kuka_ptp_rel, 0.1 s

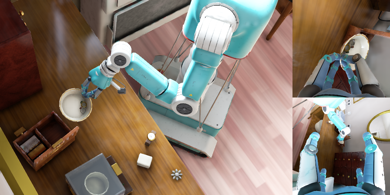R joints 52 29 -25 111 103 -75 35, 364 2 1181, -24 88 -41, 83 40 38, 126, tips 0 -73 123, 72 0 123, 0 72 123, -72 0 123. L joints -6 15 8 127 -13 -97 -62, 350 481 892, 35 52 -78, -65 73 19, 4, tips 0 8 121, 8 0 123, 0 -9 123, -6 0 122. Torso joints 514. Camera 58 1092 2430, 5 -41 -91, -92 -38 11

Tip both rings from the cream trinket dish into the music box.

R: PTP_REL {A1 0.12, A2 0.03, A3 0.07, A4 0.00, A5 0.07, A6 -0.03, A7 0.11}
L: PTP_REL {A1 2.30, A2 0.33, A3 2.35, A4 -2.56, A5 1.36, A6 2.41, A7 -0.72}
L: GRIP(0.0)
L: SET_index({index_x 0.0, index_y -1.0, index_z 0.0})
L: SET_ring({ring_x 0.0, ring_y -1.0, ring_z 0.0})
SET_torso({t1 -1.0})
